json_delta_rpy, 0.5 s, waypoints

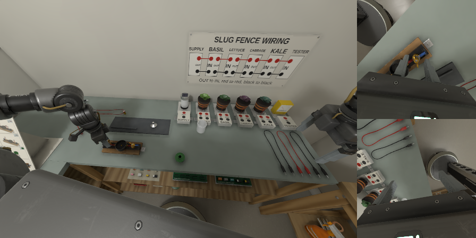R 428 -354 271, 0 0 -100, -100 -7 0, 110. L 352 470 60, 0 0 -100, 68 73 0, 40. Base. Camera 126 19 616, 64 16 -75, 24 -97 0

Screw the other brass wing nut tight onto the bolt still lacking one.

{"right": {"position": {"x": 0.0, "y": -0.1, "z": -0.1}}, "left": {"position": {"x": 0.1, "y": 0.1, "z": -0.1}, "rotation": {"roll": 0.0, "pitch": 0.1, "yaw": -57.0}, "grip": 0.01}}
